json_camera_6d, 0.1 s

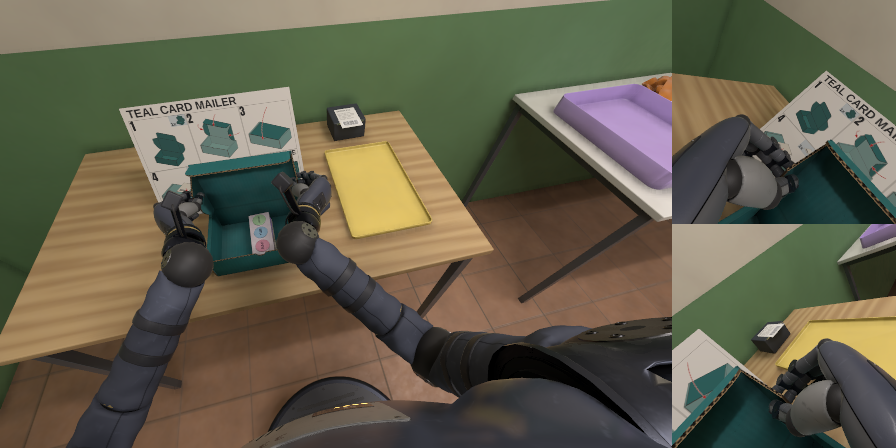R -89 -104 635, -55 -38 74, 81 -47 35, 1, tips 16 37 124, 21 55 126, 4 52 124, -12 55 121, -27 49 110. L -312 -60 603, 14 -51 85, 99 13 -9, 2, tips 16 -39 124, 20 -57 127, 4 -54 125, -12 -53 121, -27 -50 110. Base. Head -15 54. Camera 1413, 0 -59 -81
{"right": {"position": [-0.089, -0.104, 0.635], "rotation": [-0.218, -0.793, -0.569, 0.809, -0.473, 0.349], "gripper": 0.001, "thumb": [0.016, 0.037, 0.124], "index": [0.021, 0.055, 0.126], "middle": [0.004, 0.052, 0.124], "ring": [-0.012, 0.055, 0.121], "little": [-0.027, 0.049, 0.110]}, "left": {"position": [-0.312, -0.060, 0.603], "rotation": [0.062, -0.849, -0.525, 0.988, 0.128, -0.090], "gripper": 0.002, "thumb": [0.016, -0.039, 0.124], "index": [0.020, -0.057, 0.127], "middle": [0.004, -0.054, 0.125], "ring": [-0.012, -0.053, 0.121], "little": [-0.027, -0.050, 0.110]}, "base": [0.000, 0.000, 0.000], "head": [-0.254, 0.936]}

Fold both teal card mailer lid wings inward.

{"right": {"position": [-0.099, -0.097, 0.629], "rotation": [-0.254, -0.771, -0.584, 0.733, -0.547, 0.405], "gripper": 0.006, "thumb": [0.016, 0.034, 0.124], "index": [0.021, 0.057, 0.126], "middle": [0.004, 0.055, 0.125], "ring": [-0.012, 0.060, 0.121], "little": [-0.027, 0.054, 0.110]}, "left": {"position": [-0.299, -0.057, 0.600], "rotation": [0.099, -0.842, -0.530, 0.964, 0.213, -0.158], "gripper": 0.006, "thumb": [0.016, -0.035, 0.124], "index": [0.020, -0.059, 0.127], "middle": [0.004, -0.057, 0.125], "ring": [-0.012, -0.058, 0.121], "little": [-0.027, -0.054, 0.110]}, "base": [0.000, 0.000, 0.000], "head": [-0.254, 0.935]}
